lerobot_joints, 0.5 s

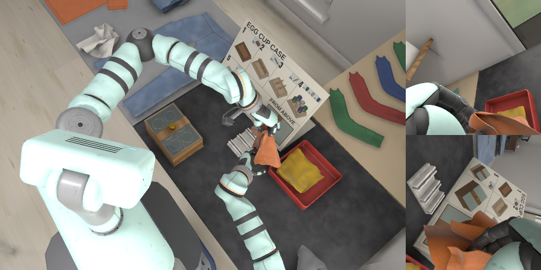R joints 43 26 -65 111 16 -82 27, 467 -3 177, 72 -31 -62, 39 92 0, 37, tips 12 14 105, 18 64 106, 3 64 105. L joints 78 51 -65 107 92 -66 42, 485 38 322, 2 -3 -100, -62 78 -4, 0, tips 13 -37 102, 19 -49 105, 4 -50 105. Torso joints 321. Base. Camera 87 -229 1228, 24 36 -90, 82 -57 0
{"right_j1.pos": 43.2, "right_j2.pos": 26.1, "right_j3.pos": -65.4, "right_j4.pos": 110.8, "right_j5.pos": 16.1, "right_j6.pos": -82.5, "right_j7.pos": 26.9, "right_grip.pos": 46, "right_thumb_x.pos": 12.3, "right_thumb_y.pos": 14.1, "right_thumb_z.pos": 104.5, "right_index_x.pos": 17.7, "right_index_y.pos": 64.0, "right_index_z.pos": 105.5, "right_middle_x.pos": 3.3, "right_middle_y.pos": 64.2, "right_middle_z.pos": 105.1, "left_j1.pos": 77.9, "left_j2.pos": 50.9, "left_j3.pos": -64.6, "left_j4.pos": 106.7, "left_j5.pos": 91.8, "left_j6.pos": -66.4, "left_j7.pos": 41.6, "left_grip.pos": 1, "left_thumb_x.pos": 13.1, "left_thumb_y.pos": -36.6, "left_thumb_z.pos": 102.5, "left_index_x.pos": 18.5, "left_index_y.pos": -48.8, "left_index_z.pos": 104.5, "left_middle_x.pos": 3.7, "left_middle_y.pos": -50.5, "left_middle_z.pos": 104.7, "t1.pos": 320.9, "forward.pos": 0.0, "left.pos": 0.0, "turn_left.pos": 0.0}

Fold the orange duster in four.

{"right_j1.pos": 43.2, "right_j2.pos": 26.4, "right_j3.pos": -65.5, "right_j4.pos": 110.4, "right_j5.pos": 15.9, "right_j6.pos": -81.6, "right_j7.pos": 26.8, "right_grip.pos": 33, "right_thumb_x.pos": 12.8, "right_thumb_y.pos": 20.8, "right_thumb_z.pos": 104.0, "right_index_x.pos": 17.7, "right_index_y.pos": 58.9, "right_index_z.pos": 105.0, "right_middle_x.pos": 3.3, "right_middle_y.pos": 60.7, "right_middle_z.pos": 105.1, "left_j1.pos": 77.9, "left_j2.pos": 50.9, "left_j3.pos": -64.6, "left_j4.pos": 106.7, "left_j5.pos": 91.8, "left_j6.pos": -66.4, "left_j7.pos": 41.6, "left_grip.pos": 0, "left_thumb_x.pos": 14.0, "left_thumb_y.pos": -47.3, "left_thumb_z.pos": 98.1, "left_index_x.pos": 17.1, "left_index_y.pos": -40.8, "left_index_z.pos": 101.0, "left_middle_x.pos": 4.1, "left_middle_y.pos": -46.9, "left_middle_z.pos": 103.4, "t1.pos": 320.9, "forward.pos": 0.0, "left.pos": 0.2, "turn_left.pos": 0.0}
